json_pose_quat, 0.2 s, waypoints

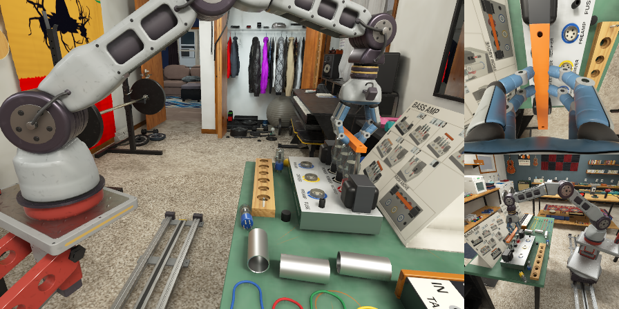R 727 -561 194, -1 2 -100, -37 93 2, 17, tips 18 -17 146, 18 16 146, -18 17 146, -18 -17 146. Camera -29 -609 391, 83 44 -34, 47 -88 1
{"arm": {"position": [0.727, -0.561, 0.194], "rotation": [0.001, 0.189, -0.982, -0.012], "gripper": 0.017, "thumb": [0.018, -0.017, 0.146], "index": [0.018, 0.016, 0.146], "middle": [-0.018, 0.017, 0.146], "ring": [-0.018, -0.017, 0.146]}}

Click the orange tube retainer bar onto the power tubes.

{"arm": {"position": [0.726, -0.561, 0.192], "rotation": [0.001, 0.189, -0.982, -0.011], "gripper": 0.002, "thumb": [0.018, 0.008, 0.133], "index": [0.018, -0.021, 0.124], "middle": [-0.018, -0.020, 0.124], "ring": [-0.018, 0.021, 0.124]}}
